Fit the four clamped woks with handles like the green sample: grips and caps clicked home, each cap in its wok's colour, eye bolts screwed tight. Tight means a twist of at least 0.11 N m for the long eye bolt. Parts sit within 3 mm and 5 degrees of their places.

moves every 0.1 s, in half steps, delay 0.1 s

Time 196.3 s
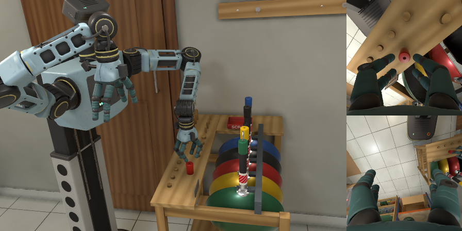C524 R457588467500600500544500590112t519434631i519566631m481566631r481434631e388561449 L503690566500600500585500553034t519524631i519474631m481475631r481525631e511604636

L499554503t500495500i500504500m500505500r500495500
L499532503t500495500i500504500m500505500r500495500
Lt500495500i500504500m500505500r500495500
Lt500495500i500504500m500505500r500495500
L498500501t500495500i500504500m500505500r500495500
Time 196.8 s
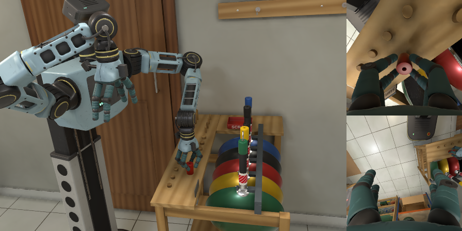C524 R457587467500600500544500590112t519434631i519566631m481566631r481434631e388561449 L503700566500600500585500553020t519516631i519480631m481482631r481518631e511609633

Lt500495500i500504500m500505500r500495500
Lt499500500i500504500m500499500r500495500
Lt500501500i500504501m500499500r500495500
L498496501i500504501r500500499
L498482501t500493497i500507497m500511496r500492496
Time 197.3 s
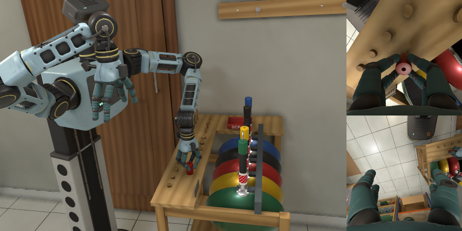C524 R457587467500600500544500590112t519434631i519566631m481566631r481434631e388561449 L503701566500600500585500553012t518513631i519485631m481484631r481513632e511609633

L501464502t500486494i500515492m500519492r500483492
L511442502t500483492i500522488m500525488r500476488
L526426505m500523489
L552416506
L576408510t499487494r500479489
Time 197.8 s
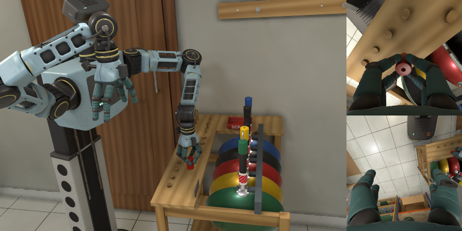C524 R457587467500600500544500590112t519434631i519566631m481566631r481434631e388561449 L505693566500600500585500553005t519509630i519488630m481488630r481510630e511605636

L600398511
L615390514
Re500500500 L622384516e497452510
L623380515
L625380515
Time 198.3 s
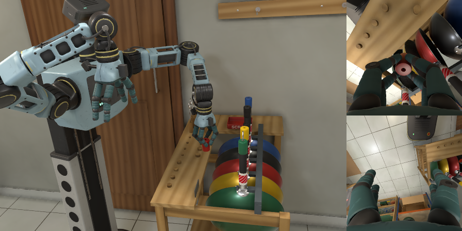C524 R457587467500600500544500590112t519434631i519566631m481566631r481434631e388561449 L524672569500600500585500553005t519509629i519488630m481488630r481510630e509596641

L625380515
L625380515
L623382515
L610392514
L594408511
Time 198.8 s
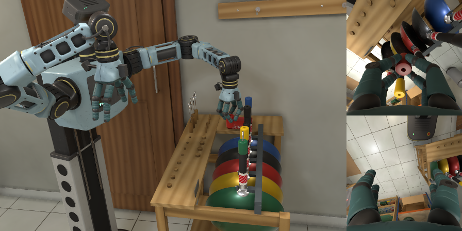C524 R457587467500600500544500590112t519434631i519566631m481566631r481434631e388561449 L551647572499600500585501553005t519509629i519488630m481488630r481510630e511589637

L567434507
L543458505
L520478503
hold
hold
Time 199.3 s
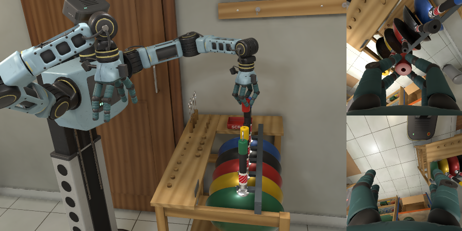C524 R457587467500600500544500590112t519434631i519566631m481566631r481434631e388561449 L565634573499600500585501553005t519509629i519488630m481488630r481510630e513585629

hold
Lt499488495i501521489m501522489r501479489
hold
hold
hold
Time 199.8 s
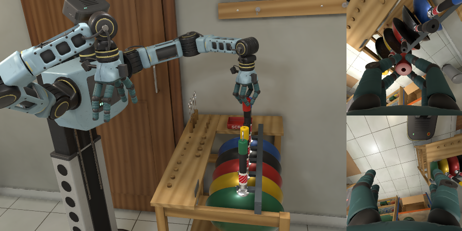C524 R457587467500600500544500590112t519434631i519566631m481566631r481434631e388561449 L565634573500600500585500553005t519509630i519488630m481488630r481510630e513584629

L499510503
L497522503
L497548503
L496570506
L496574506
L495564504
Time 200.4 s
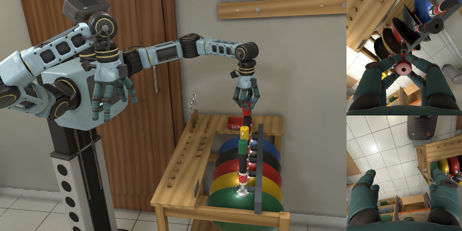C524 R457587467500600500544500590112t519434631i519566631m481566631r481434631e388561449 L565640573500600500585500553005t519509630i519488630m481488630r481510630e513587630

L497552503
L497542503
L496536501
L496532501
L498530501
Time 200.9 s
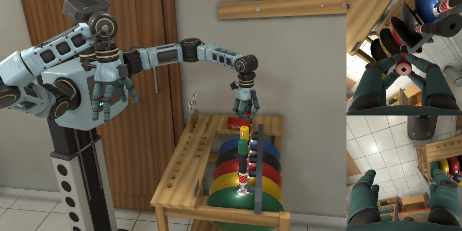C524 R457587467500600500544500590112t519434631i519566631m481566631r481434631e388561449 L565652574500600500585500553005t519509630i519488630m481488630r481510630e513591631

L499526503t499487494i500520490
L499526503e502502493
L499526503e503504492
hold
hold
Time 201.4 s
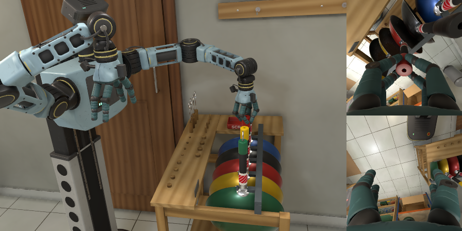C524 R456587467500600500544500590112t519434631i519566631m481566631r481434631e388561449 L565654574501600500584500554003t520508629i519489629m481489630r481510630e513592630

hold
hold
L500516504
L500508504
L500500504
L499494503
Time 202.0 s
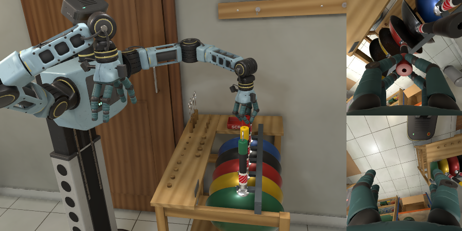C524 R456588467500600500544500590112t519434631i519566631m481566631r481434631e388561449 L565654574500600500584500553003t520508629i519489629m481489630r481510630e513592630

L499494503
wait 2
Li500519491
L499498503t499494496i500512494m500514493r500486493
Lt499505500i500500499m500500499r500500499
L499496503t499513502i500491502m500490501r500510501
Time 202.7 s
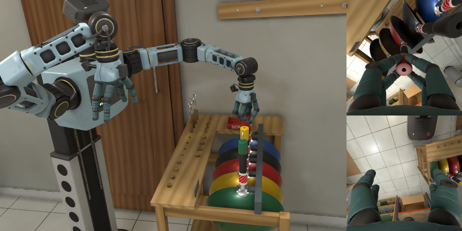C524 R457587467500600500544500590112t519434631i519566631m481566631r481434631e388561449 L565654574500600500585500553004t520508630i519488630m481489630r481510630e513591631

L499484503t499513502i500490502m500489501r500512501
L497466503t499510501i500490501m500489501r500512501
L492442507500502500500t499503500i500494500m500495500r500505500
L487428516500504500500i500498500m500499500r500501500
L472444538500510500500t500499500i500501500
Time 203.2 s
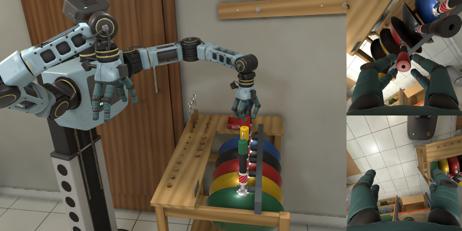C524 R457587467500600500544500590112t519434631i519566631m481566631r481434631e388561449 L565649574500600500585500553029t518523631i519477631m481477631r481523631e513590631

L456474566500516500500i500501500
L435502599500524500500
L421516624501530502500
L410522641501534502500
L404524648501536502500
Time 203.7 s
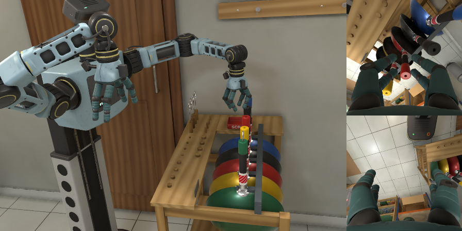C524 R457587467500600500544500590112t519434631i519566631m481566631r481434631e388561449 L556644588501600500590499543028t518522631i519478631m481477631r481522631e506589648

L402524648501538502500
L401524646501538502500
L401524646501538502500
L401524646503536501500e350538578
L402524648503536501500e344542561
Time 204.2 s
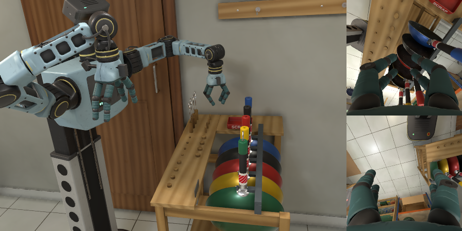C524 R457587467500600500544500590112t519434631i519566631m481566631r481434631e388561449 L537648618501600499598499518028t518522631i519478631m481478631r481522631e482595673

L401524646503536501500e337542545
L401526646501538504500e337534527
L404524641501536504500e344522512
L414522629501532502500e364514498
L426516609503528501500e389508491
